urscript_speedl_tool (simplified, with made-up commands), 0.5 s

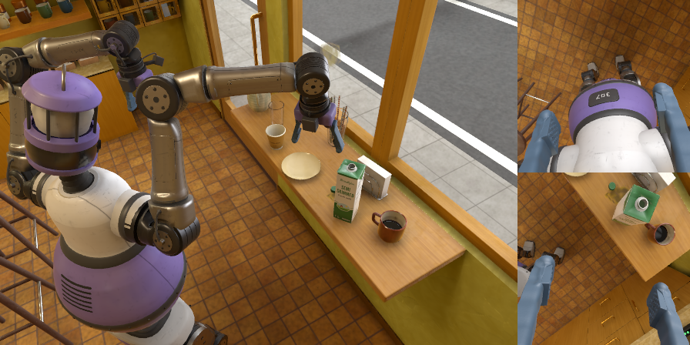R 95 594 683, 9 98 15, 90 -2 -43, 100. L -368 573 845, 0 100 0, 91 0 -41, 100. Camera 1013, -6 71 70, 100 9 0

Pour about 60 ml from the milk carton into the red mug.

right: speedl(in_tool([-0.010, 0.044, 0.204, -0.06, 0.68, 0.11]), a=5)
right: rq_move(0)
left: speedl(in_tool([0.000, 0.000, 0.000, 0.00, 0.00, 0.00]), a=5)
left: rq_move(0)
